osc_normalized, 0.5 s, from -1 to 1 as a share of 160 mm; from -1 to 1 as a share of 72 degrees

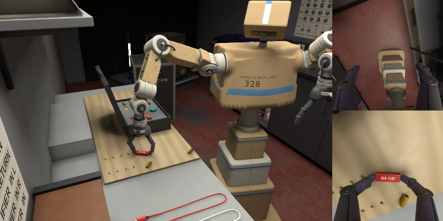R 256 -632 31, 0 0 -100, 27 96 0, 56, tips 0 -35 146, 0 37 147. L 405 59 228, 0 0 -100, 0 -100 0, 126, tips 0 75 146, 0 -74 147. Base. Camera 1158 -625 686, -89 10 -45, 12 99 -1

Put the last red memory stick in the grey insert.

[-0.033, -0.002, 0.140, 0.001, 0.001, -0.025, 0.41, 0.000, 0.104, -0.025, 0.000, -0.145, -0.032, 0.000, 0.000, 0.000, 0.000, 0.000, 0.000, -1.00, 0.000, 0.000, 0.000, 0.000, 0.000, 0.000, 0.000, 0.000, 0.000]
